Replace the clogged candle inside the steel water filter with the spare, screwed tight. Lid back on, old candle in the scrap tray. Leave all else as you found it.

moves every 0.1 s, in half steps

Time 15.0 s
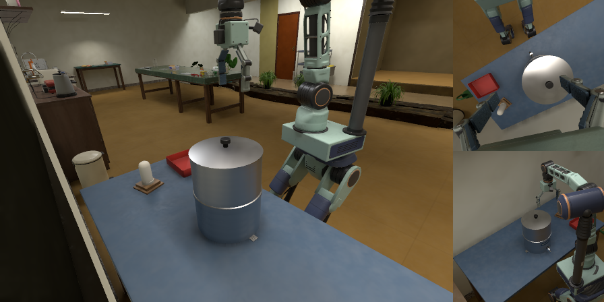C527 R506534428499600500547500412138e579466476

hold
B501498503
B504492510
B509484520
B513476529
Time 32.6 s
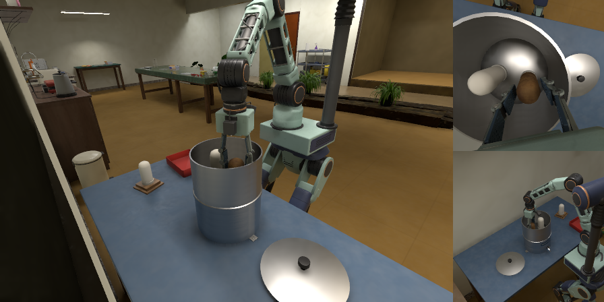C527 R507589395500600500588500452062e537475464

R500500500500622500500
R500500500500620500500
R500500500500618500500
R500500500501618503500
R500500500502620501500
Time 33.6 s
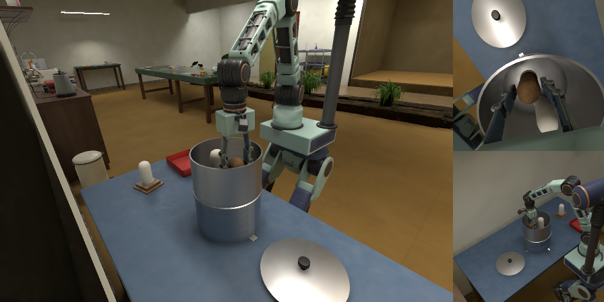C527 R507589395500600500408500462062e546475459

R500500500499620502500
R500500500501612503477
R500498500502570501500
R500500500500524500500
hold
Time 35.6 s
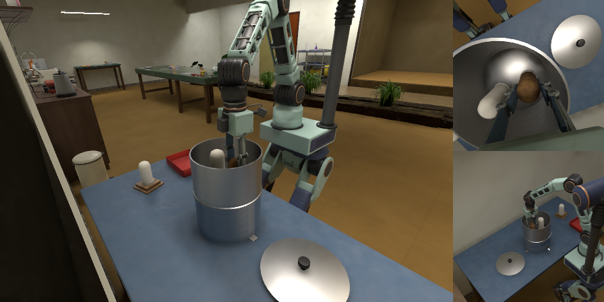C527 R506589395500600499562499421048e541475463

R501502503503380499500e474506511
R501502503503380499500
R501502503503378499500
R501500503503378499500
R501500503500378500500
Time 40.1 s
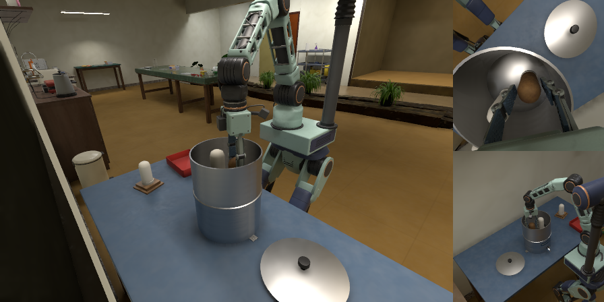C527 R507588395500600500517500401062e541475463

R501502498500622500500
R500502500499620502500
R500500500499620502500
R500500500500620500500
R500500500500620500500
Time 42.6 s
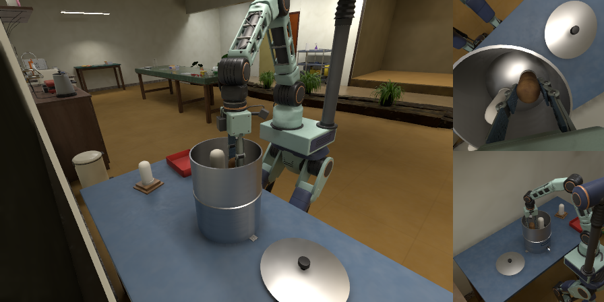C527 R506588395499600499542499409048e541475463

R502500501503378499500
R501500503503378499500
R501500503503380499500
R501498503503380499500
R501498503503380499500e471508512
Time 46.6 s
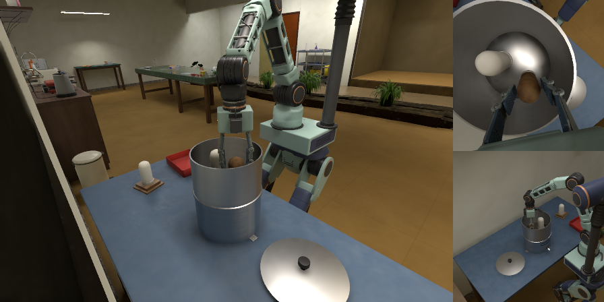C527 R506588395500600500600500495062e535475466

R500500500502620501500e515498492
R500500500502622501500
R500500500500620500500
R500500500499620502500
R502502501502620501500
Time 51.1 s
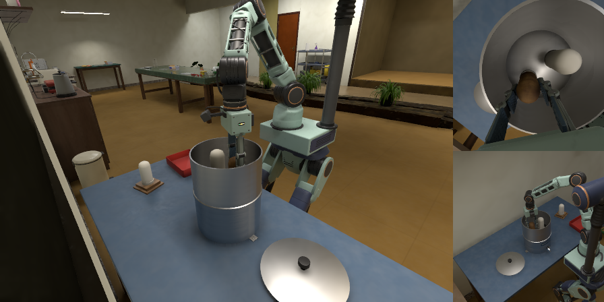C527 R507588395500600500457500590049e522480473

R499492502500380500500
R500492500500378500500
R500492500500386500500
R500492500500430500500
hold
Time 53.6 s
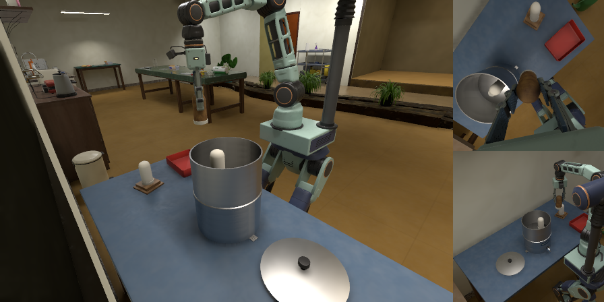C527 R473551452500600501483499599049e544468501

R442532598511542510500
R443548596513544514500
R447564588518544518500
R452576579519542524500
R458584571521540529500
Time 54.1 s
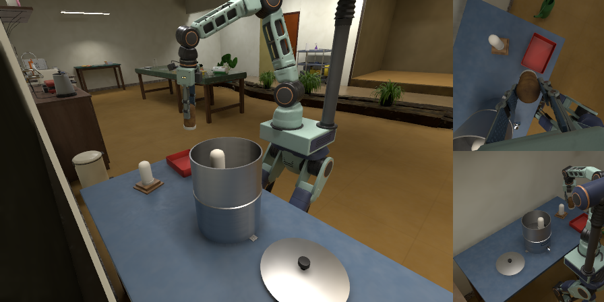C527 R459567476487598517525487596049e541469503

R460590567522538532500
R460594567521538533500
R459596565518536534500
R460592563517534536500
R463590562515534540500e424536490
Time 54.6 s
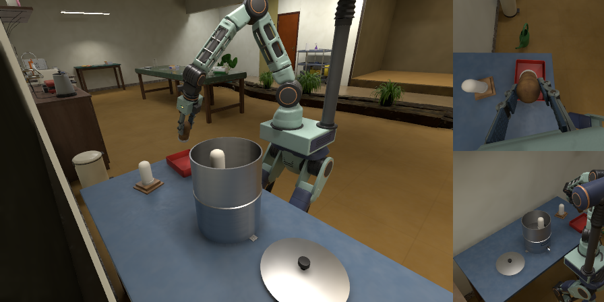C527 R448592495468585541561485578049e528474502

R463590562513532540500
R463586557512528538500
R471568543508520531500
R481546528506512523500
R491522513502506513500
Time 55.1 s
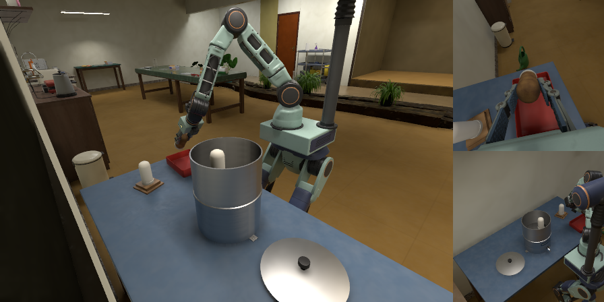C527 R440610508456571555578499563049e509486498

hold
hold
hold
R500522500
R502546501
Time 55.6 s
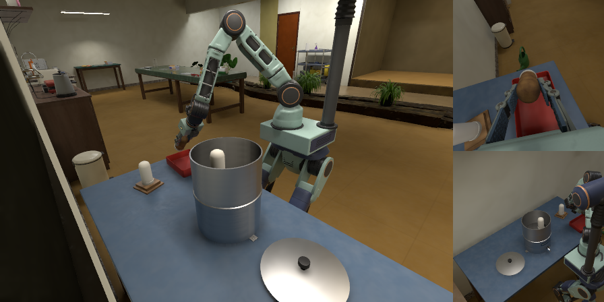C527 R440614508456571555578500563049e507488498

R502564501e454546501
R503566499502500501506e452552502
R505562496
R507552490
R512540486
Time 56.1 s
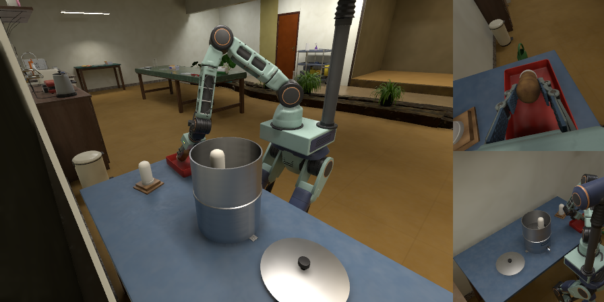C527 R441630506456570555578500563049e495501497

R516528482
R519526481498500499500
R518530482
R516528482
R514524482
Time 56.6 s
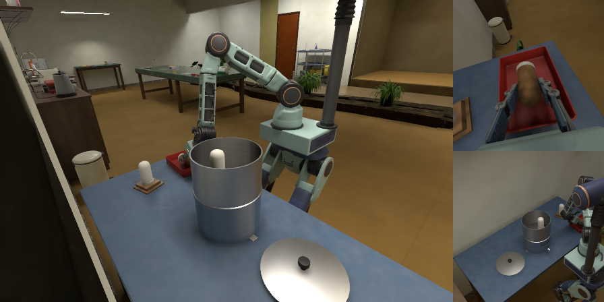C527 R446637501456570555578500563049e491506493

R508512489
hold
hold
hold
R500502500500500500519
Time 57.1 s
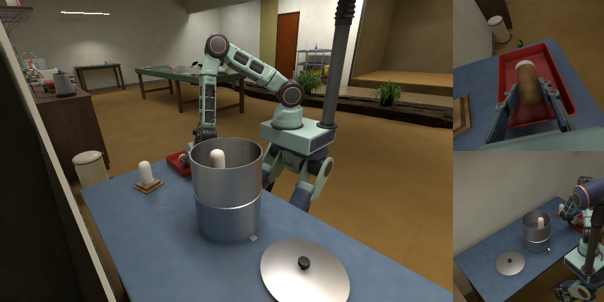C527 R446638500456571555578500563049e490507492

hold
R500500500
hold
hold
hold
R503488499
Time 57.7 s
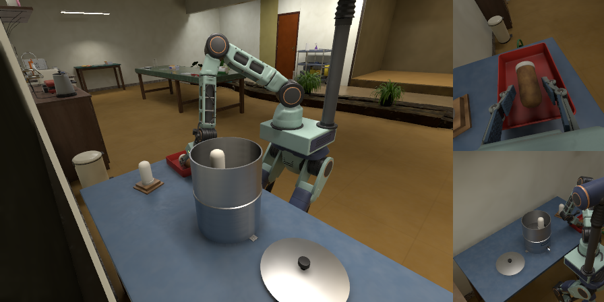C527 R446638500456571555578500563068e490508492

R505464494
R507438488499500497500e537448508
R505416482499498497500e551432511
R489416474497492489500e556434514
R466428457493484474500e548448521
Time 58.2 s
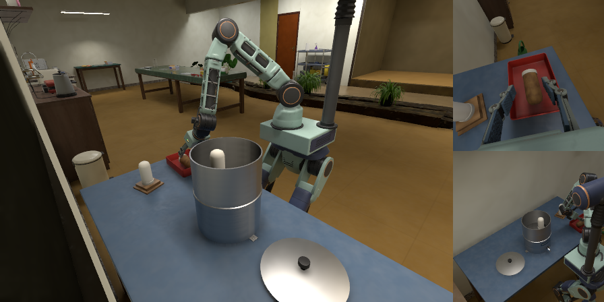C527 R447623497456572554577499564068e501494494

R440446446490474463500e527474530
R420462438487466457500e499502540
R411472433481460454500e474530545
R408474429479456455500e457554547
R410474430477454458500e446572539
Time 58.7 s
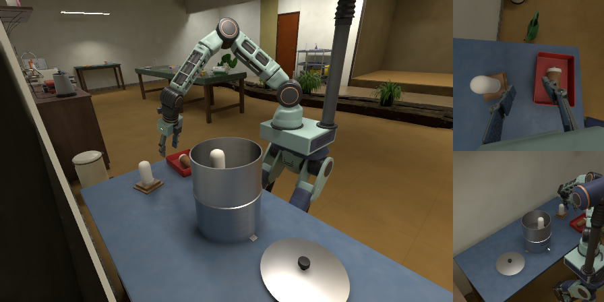C527 R429610481474590534552484584068e499497504

R413476434477454463500e441586523
R417478438476456469500
R424480442475458474500
R437488451477464479500
R460506468486476488500
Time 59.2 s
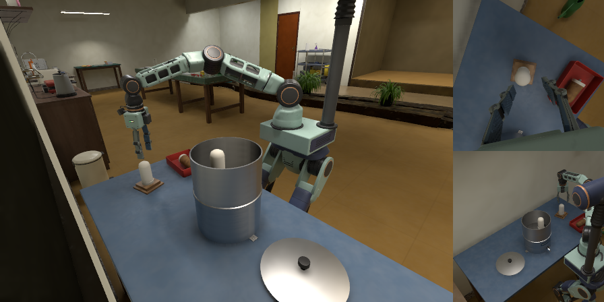C527 R406603464498600503508497600068e484521502

R480520483494488495500
R493516492498494499500
R498506499499498502500
hold
hold
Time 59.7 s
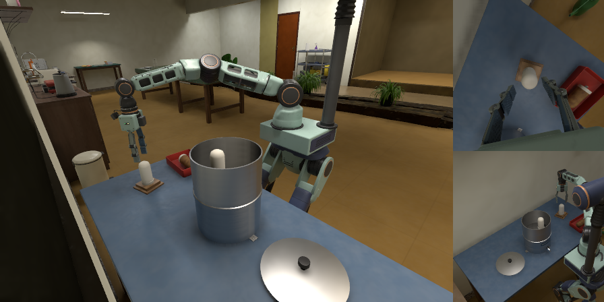C527 R403606461500600500502500600068e481527499

R504524502
R507548504
R505564503
R502566501
R500558500
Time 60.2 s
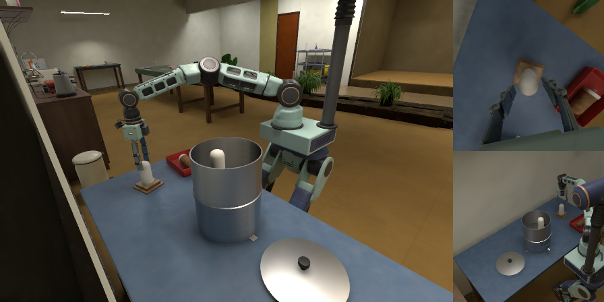C527 R404618462500600500503500600068e480531500

R501540498500500500471
R501522498
R500508500
hold
hold
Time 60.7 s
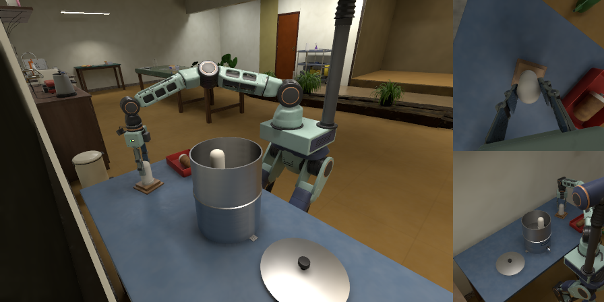C527 R404623462500600500503500600049e480533500

R500482500
R500458500
R500424500e507472504
R503400499
R514386491
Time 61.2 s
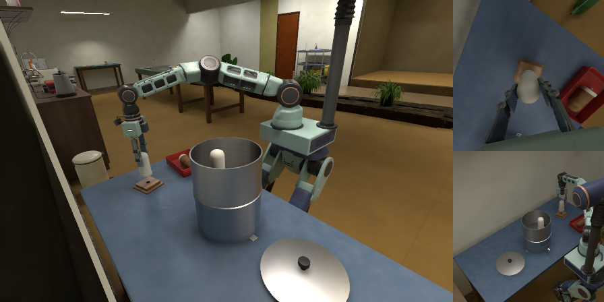C527 R404609462500600500503500600049e482527501

R529384479
R553396464
R572412454
R582424448
R585426445e540436505
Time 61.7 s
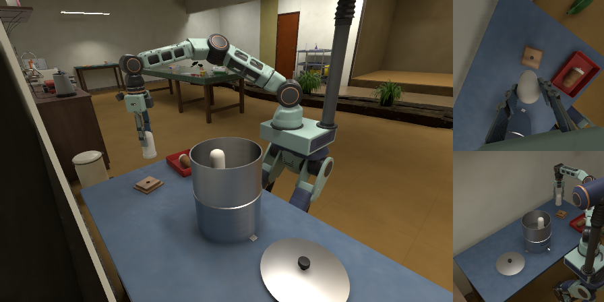C527 R419583452499600500502500600049e491507502

R586428444e540444501
R588428444
R589428443
R587428442
R587428442
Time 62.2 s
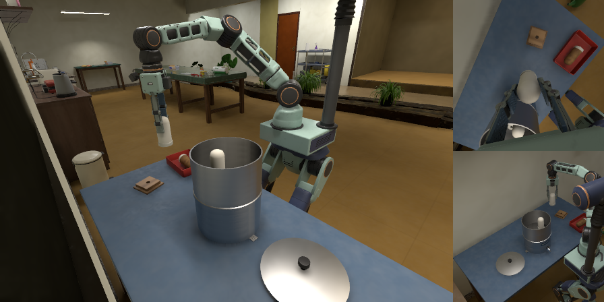C527 R441566438499600500502500600049e503491500

R587430442498498499500
R591438442498488499500
R595450439499476497500e529476484
R598470434501458498500e517486484
R602486431501442498500
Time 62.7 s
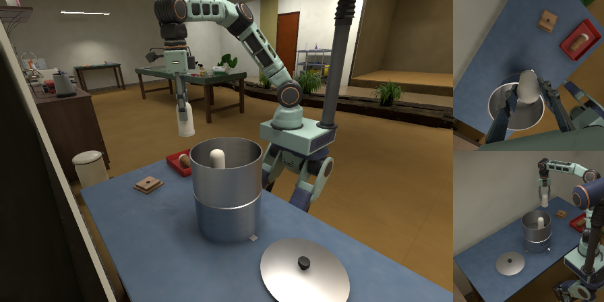C527 R468550420500600500484500599049e513483495

R604494430498434499500
R606496431498430499500
R606498431498430499500
R602504434499430497500
R586520443499432497500
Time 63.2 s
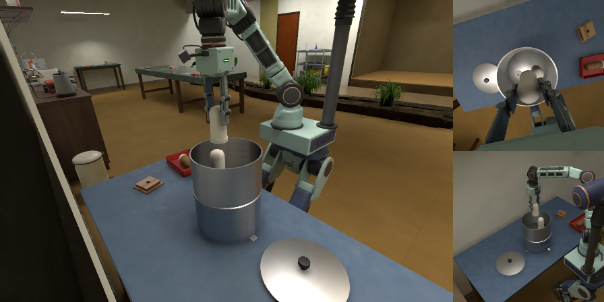C527 R497550402499600500428499569049e515482487

R568540457499434497500
R538564475498438499500
R517580489498444499500e455540495
R503574499498456499500
R500558500498468499500
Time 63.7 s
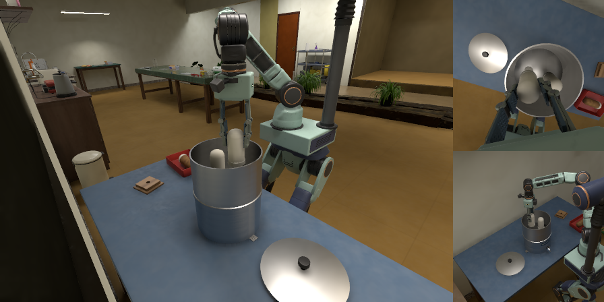C527 R506567395500600500402500522049e506490483

R500530500500482500500
hold
hold
hold
hold
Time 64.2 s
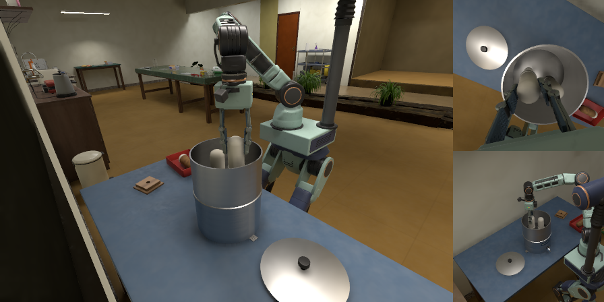C527 R506571395500600500401500514049e504492482

R499522502
R499546502
R500560500
R501558498
R500546500
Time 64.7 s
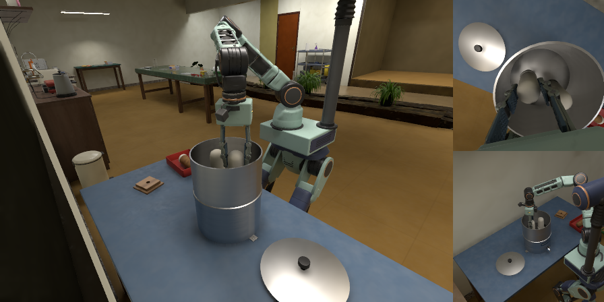C527 R506583395500600500401500514049e501495481

R500532500
R502522501
R500516500
R500508500
R499508502
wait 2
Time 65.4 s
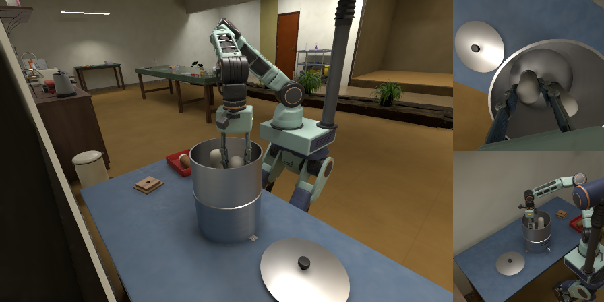C527 R506587395500600500401500514049e500497480

R499506502500548500500
R499504502500596500500
R499504502500616500500e536464492
R501502503500618500500
R501502503500620500500
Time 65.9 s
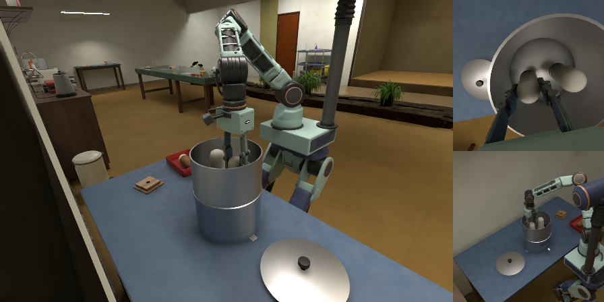C527 R506587395500600500439500579049e507489478

R501502503502618501500
R501502503502618501500
R501500503502616501500
R501500503502614501500e535480485
R502500501503618499500
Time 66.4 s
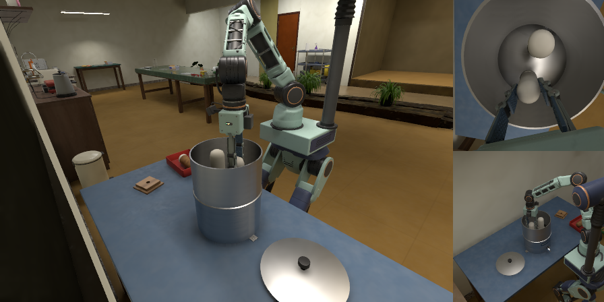C527 R506587395500600499543501591049e519481474

R502500501503616499500
R502500501503616499500
R502498501503616499500
R502498501503614499500
R503498499503618499500
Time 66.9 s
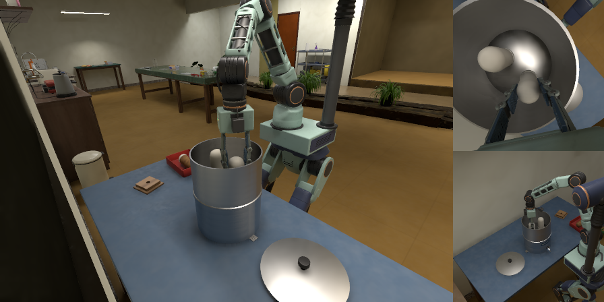C527 R506588395500600499600501506049e529477470

R503498499503618499500
R503498499501616498500e517496489
R503496499500614500500
R501496498500614500500
R501494498500616500500
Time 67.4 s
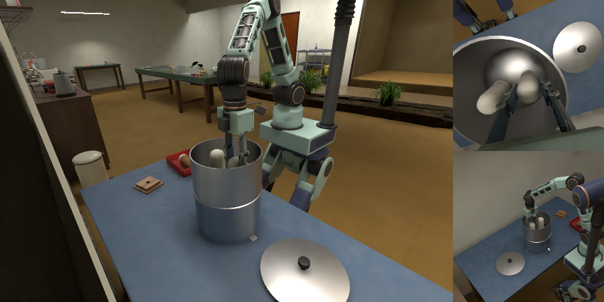C527 R507588395500600500551500414049e535476467

R501494498500616500500
R501492498500616500500
R501492498502616501500
R501492498502616501500
R500490500502616501500e513498493
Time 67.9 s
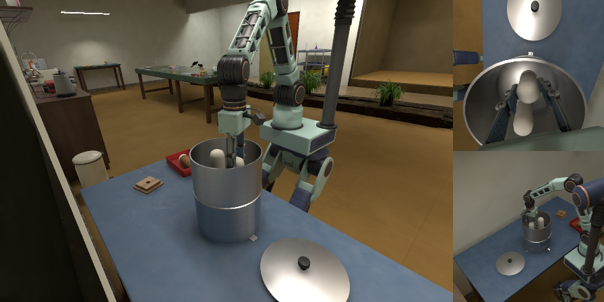C527 R507588395500600499457500410049e540475464

R500490500502616501500
R500490500502614501500
R500490500502618501500
R500490500502618501500
R500490500500610500500
